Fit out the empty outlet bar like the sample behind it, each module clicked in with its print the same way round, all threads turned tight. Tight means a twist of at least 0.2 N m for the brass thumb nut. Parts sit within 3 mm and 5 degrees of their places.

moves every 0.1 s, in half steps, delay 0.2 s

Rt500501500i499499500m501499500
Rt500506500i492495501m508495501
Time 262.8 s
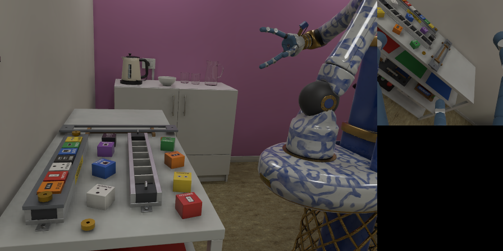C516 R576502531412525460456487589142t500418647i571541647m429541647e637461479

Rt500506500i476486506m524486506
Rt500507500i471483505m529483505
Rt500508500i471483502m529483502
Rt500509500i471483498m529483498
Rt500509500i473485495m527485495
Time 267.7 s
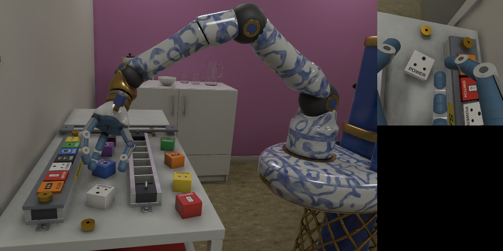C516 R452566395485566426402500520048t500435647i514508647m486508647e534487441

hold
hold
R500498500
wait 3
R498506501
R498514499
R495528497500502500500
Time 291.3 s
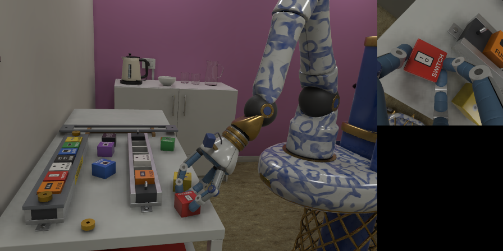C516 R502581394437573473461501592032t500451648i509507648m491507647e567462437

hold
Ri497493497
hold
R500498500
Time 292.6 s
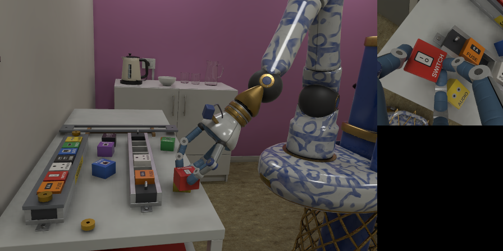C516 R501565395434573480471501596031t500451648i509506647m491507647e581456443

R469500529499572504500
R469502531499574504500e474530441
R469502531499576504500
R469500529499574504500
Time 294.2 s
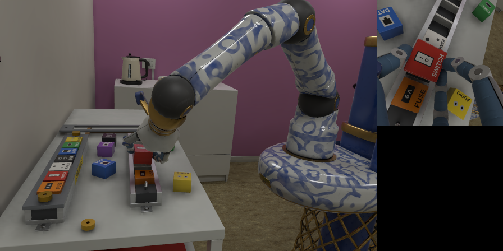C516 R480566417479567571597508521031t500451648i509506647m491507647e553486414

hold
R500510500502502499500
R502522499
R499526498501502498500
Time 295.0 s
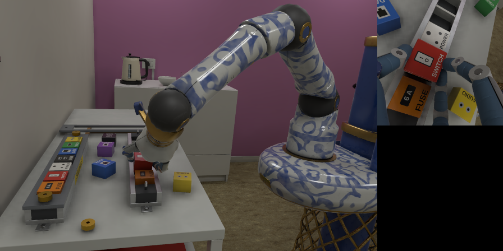C516 R480572417481567572598507519031t500451648i509506647m491507647e551489413

R507502496
R505502497497500497500
R500504500494500491500
R497506503492500488500
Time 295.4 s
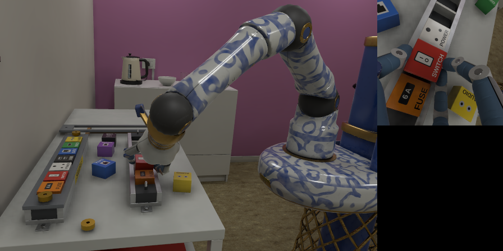C516 R481573417481567572598507520031t500451648i509506647m491507647e551490412

R495506503492500488500e479502520
R496508501494500491500
R496508501495500495500
R498502501497500497500
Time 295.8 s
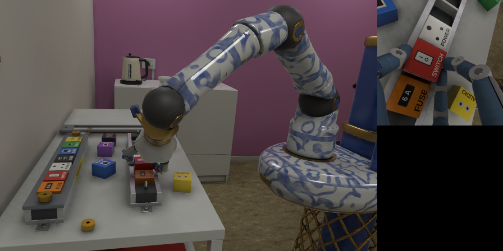C516 R480574417487571569598500519031t500451648i510506647m492506647e548490415

hold
hold
R500500500t500491500i502501500m497501500
hold
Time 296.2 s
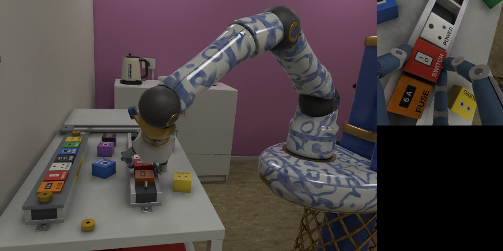C516 R480575417488573568598498519031t500451648i510506647m492506647e547490416

Rt500491500i503501500m497501500
Rt500491499i502501500m497502500
Rt500491499i500501500m499501500
Rt500492499i499500500
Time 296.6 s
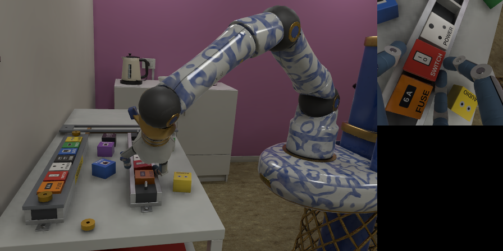C516 R480575417488573568598498519041t500441648i512507647m489508647e547490416

Ri501500500m499500500
Rt500499500m499499500
Rt500501500
hold
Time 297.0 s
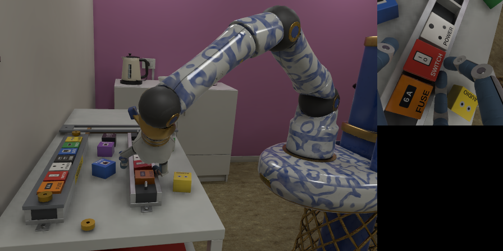C516 R480575417488573568598498519048t500433647i512507647m488508647e547490416

hold
R504498501
R509492502
R507482502
R501470504500498500500t500501500
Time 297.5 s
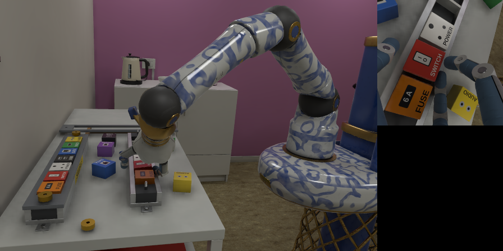C516 R480575417488573568598498519048t500434647i513507647m487508647e547490416

R492458515500490500500
R484454531502482499500m499500500
R471466555502468501500
R459484577501454502500
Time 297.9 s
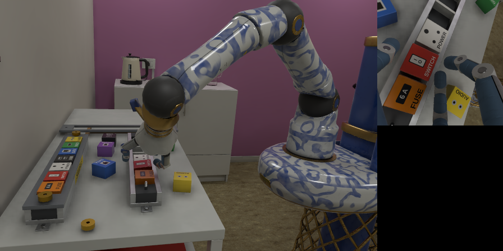C516 R480569419486573567597498522048t500434647i513507647m487508647e549485419

R449496597501444502500
R440498609501436502500
R438500614501432504500
R438500616501430504500
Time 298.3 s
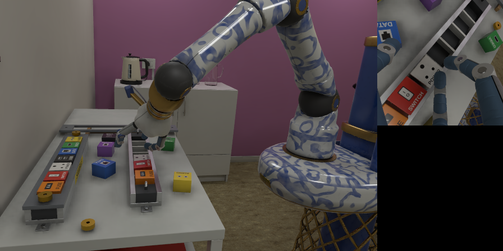C516 R471565433466572561586499550048t500434647i513507647m486508647e553474429

R438500616501430504500
R437500612499434504500e497486549
R452500590499448502500
R468502565500460500500
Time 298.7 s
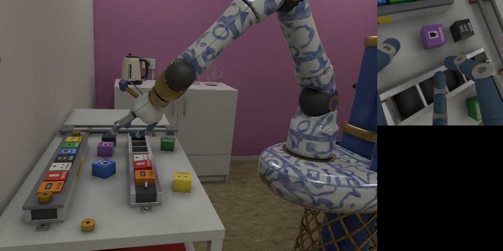C516 R457564456440570538552499585048t500434647i513507647m486508647e555466443

R475500552500468500500
R470494551499470502500
R468494550499470502500
R463498556501466502500
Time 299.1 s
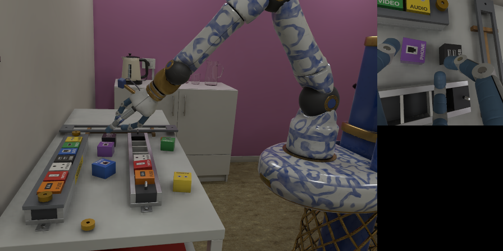C516 R449565471431571517523499597048t500435647i513507647m486508647e552465456

R459500565501462502500
R461508564499464504500
R468524552497470505500
R478530533497482503500
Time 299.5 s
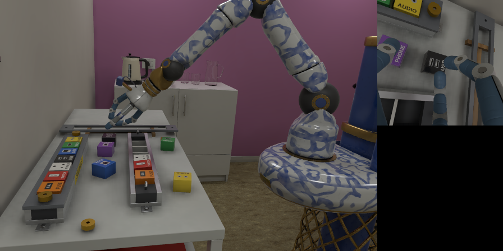C516 R442566482429571500499499600048t500435647i513507647m486508647e549469481

R488526516499492502500
R497516503
hold
hold
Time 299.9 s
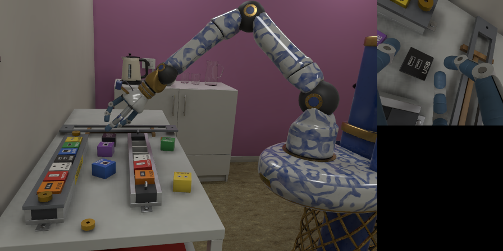C516 R437571489429570489485500599048t500435647i513507647m486508647e547478499

hold
hold
R500504500
R502510499
R502518499499500498500
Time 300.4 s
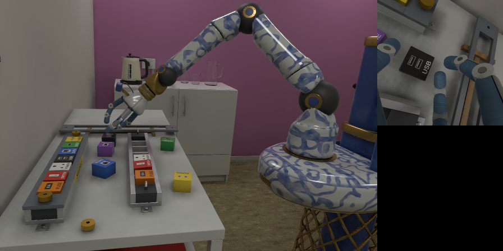C516 R437572489429569489485500599048t500435647i513507647m486508647e547479500

R502524499
R500530500
R500532500
R500524500
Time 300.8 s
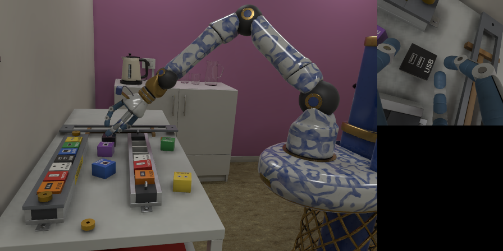C516 R437576489429570489485500599048t500435647i513507647m486508647e546480501

R502516499
hold
hold
R500500500
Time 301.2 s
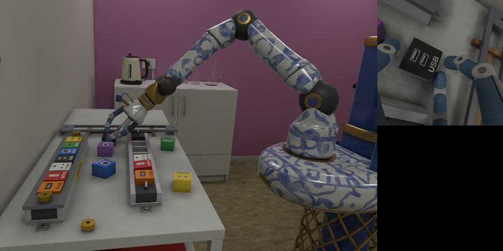C516 R437581489429570489485500599048t500435647i513507647m486508647e544484504

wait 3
Rt500510501i497499500m503499500
hold
Rt500510501i497498500
Rt500510500i497498499m503498500
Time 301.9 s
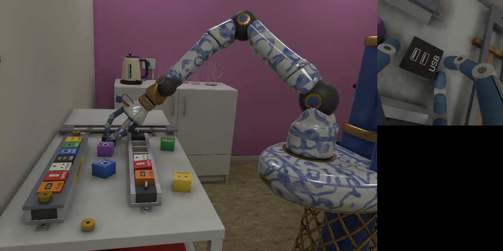C516 R438581489429570489485500599046t500437647i513507647m487507647e544484504

Rt500510500
Rt500510500
Rt500511499i498498499m503498499
Rt500511499i497496499m504496498
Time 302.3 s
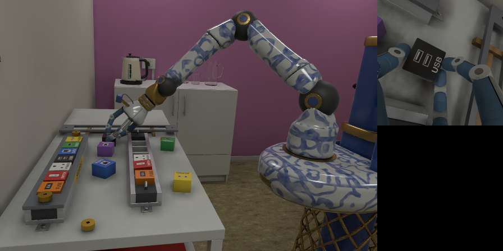C516 R438581489429570489485500599033t500449648i510506647m490506647e544484504

Ri498494498m504494497
Ri497493498m503493497
Ri497493497
Ri497493497m503493497
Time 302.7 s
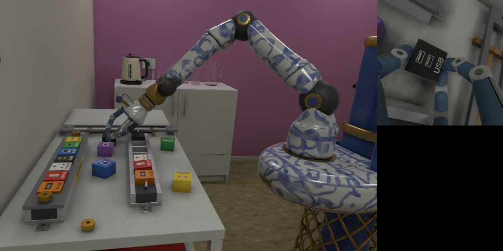C516 R438581489429570489485500599032t500452648i509507648m491508648e544484504

R500498500
R500488500
R500472500
R502450499500502500500
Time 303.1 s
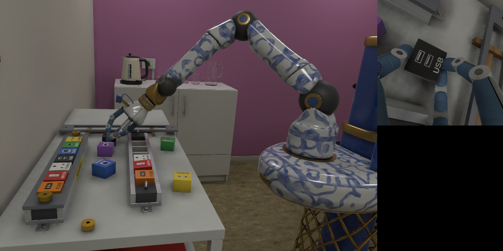C516 R438581489429570489485500599031t500451648i509507647m491507647e544484504

R505432495500506500500
R513430480498514501500
R524440465498526501500
R537464446499544502500
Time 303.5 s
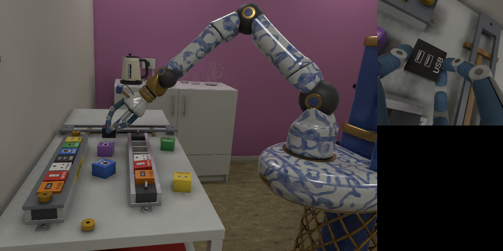C516 R438572489429570490487500599031t500451648i509507647m491507647e547478498

R546484432497558505500e514454339
R552492426498566507500e517470340
R555496427497568505500e515486372
R560502422499572502500e507500403
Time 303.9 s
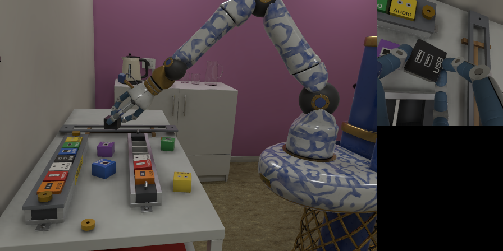C516 R445564479427568509515503599031t500451648i509507647m491507647e552466474

R563506417501576502500
R563506412501576502500
R561504413501574504500
R559504418503570503500
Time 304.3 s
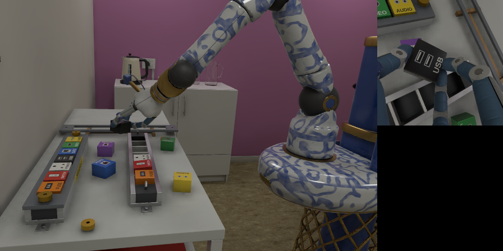C516 R457562464438566543561506579031t500451648i509506647m491507647e554465452

R553504421503568503500
R543510437502554501500
R531518454502540499500
R517520473502524499500
